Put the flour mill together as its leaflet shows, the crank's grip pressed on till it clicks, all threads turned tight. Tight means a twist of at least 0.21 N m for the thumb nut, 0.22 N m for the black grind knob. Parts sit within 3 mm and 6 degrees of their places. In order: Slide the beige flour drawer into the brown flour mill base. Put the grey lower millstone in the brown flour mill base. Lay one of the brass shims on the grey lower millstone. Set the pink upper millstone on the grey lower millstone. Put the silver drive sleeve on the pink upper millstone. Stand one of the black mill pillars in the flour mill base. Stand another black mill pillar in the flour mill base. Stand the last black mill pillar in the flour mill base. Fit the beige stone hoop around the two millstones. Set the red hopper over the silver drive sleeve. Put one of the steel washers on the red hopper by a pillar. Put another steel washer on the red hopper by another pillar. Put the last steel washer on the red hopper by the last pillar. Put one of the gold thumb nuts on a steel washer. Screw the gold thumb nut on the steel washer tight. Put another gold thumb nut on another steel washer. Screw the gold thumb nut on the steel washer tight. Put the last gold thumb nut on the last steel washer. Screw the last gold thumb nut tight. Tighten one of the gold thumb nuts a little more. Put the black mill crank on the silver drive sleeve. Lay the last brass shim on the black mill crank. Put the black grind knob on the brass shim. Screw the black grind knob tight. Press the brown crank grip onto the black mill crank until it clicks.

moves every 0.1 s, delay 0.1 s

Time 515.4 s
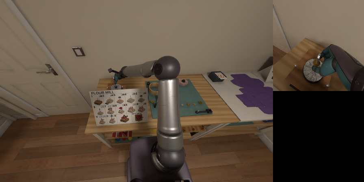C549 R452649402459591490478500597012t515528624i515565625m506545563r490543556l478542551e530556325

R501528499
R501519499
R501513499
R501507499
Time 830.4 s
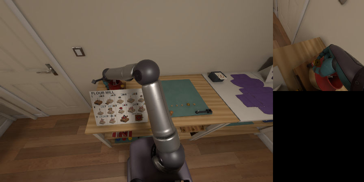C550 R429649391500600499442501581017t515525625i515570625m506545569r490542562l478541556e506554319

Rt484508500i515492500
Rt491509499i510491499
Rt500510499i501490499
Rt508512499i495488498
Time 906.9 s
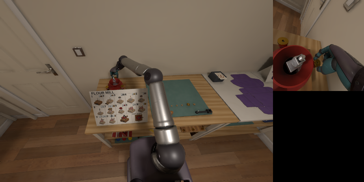C549 R449650421501600500409500542005t503531625i528558626m507545570r490542562l479541556e524580341

Rt512510497i493491496
Rt512511496i494491496
Rt511512496i494490496
Ri496489496
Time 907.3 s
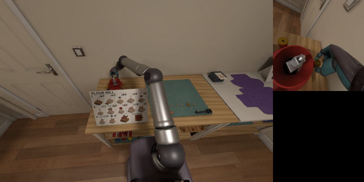C549 R449650421501600500409500542011t510528625i522562626m507545570r490542562l479541556e524580341

Rt507514496i497488496
Rt501499500i498502500
Rt499496500i499505500
Rt497495500
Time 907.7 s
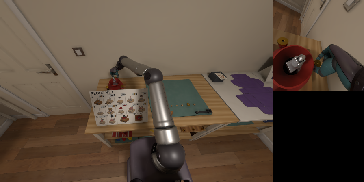C550 R443649421501600500409500541012t517527624i515564626m507545570r490542562l479541556e519579341

Rt493497500i505502500
Rt487501500i511498500
Rt485506500i515494500
Rt488509500i512492500
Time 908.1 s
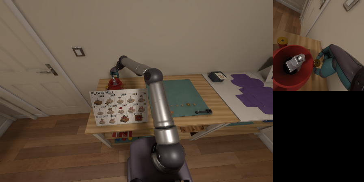C549 R449650421501600500409500542018t510523624i520568626m507545570r490542562l479541556e524580341

Rt496510499i504492499
Rt505512499i497489498
Rt510513498i493487496
Rt511508499i494491497
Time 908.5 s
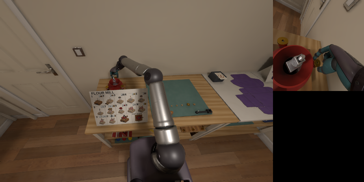C549 R449650421501600500409500542003t500533624i530558625m507545570r490542562l479541556e524580341

hold
Rt511507499i494492497
Rt511508498i493492496
Rt512508497i493492496
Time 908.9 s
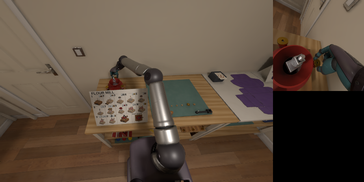C549 R449650421501600500409500542005t503532624i528559626m507545570r490542562l479541556e524580341

Rt512509497i493491496
Rt512511497i494490496
Rt511512497
Rt510513496i497488496
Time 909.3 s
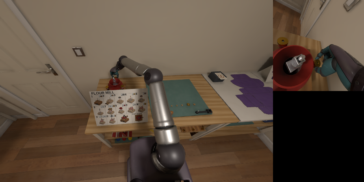C549 R449650421501600500409500542011t509528624i520563626m507545570r490542562l479541556e524580341

Rt504499500i497501500
Rt503496500i498503500
Rt501495500i500504500
Rt497497500i503503500
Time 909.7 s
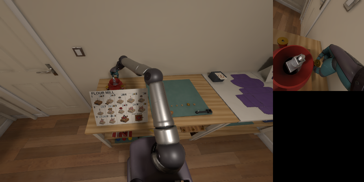C549 R449650421501600500409500542014t515526624i515566626m507545570r490542562l479541556e524580340

Rt490500500i509500500
Rt485505500i514496500
Rt486508500i514493500
Rt493509499i508492499
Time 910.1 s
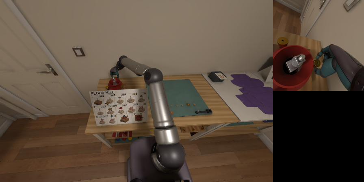C549 R449650421501600500409500542017t506524625i524567626m507545570r490542562l479541556e524580341

Rt502510499i499490498
Rt508512499i493487497
Rt510512499i493488497
Rt511508500i495491498
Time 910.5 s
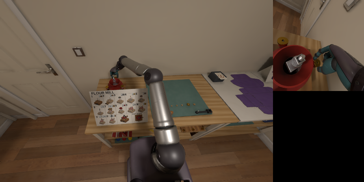C549 R449650421501600500409500542004t501533624i530558625m507545570r490542562l479541556e524580341

Rt511508499i495492497
Rt512508498i494492496
R501500499t512509497i493492496
Rt512510497i492492496
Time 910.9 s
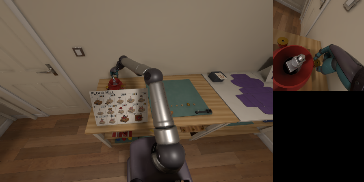C549 R449650421501600500409500542006t504531625i527559626m507545570r490542562l479541556e524580341

Rt512511496i493491496
Rt511512496i494490496
Rt509514496i496488496
Rt507514496
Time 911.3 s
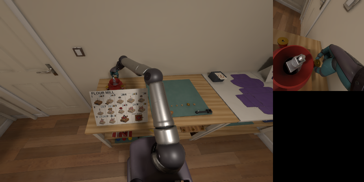C549 R449650421501600500409500542012t512527624i519564626m507545570r490542562l479541556e524580341

Rt501498500i498502500
Rt500495500i500505500
Rt498495500i502504500
Rt492498500i507502500
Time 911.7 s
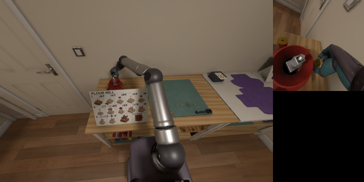C549 R449650421501600500409500542015t516525624i515566626m507545570r490542562l479541556e524580341

Rt486503500i512498500
Rt484507500i514494500
Rt489508500i510492500
Rt498510499i502491499
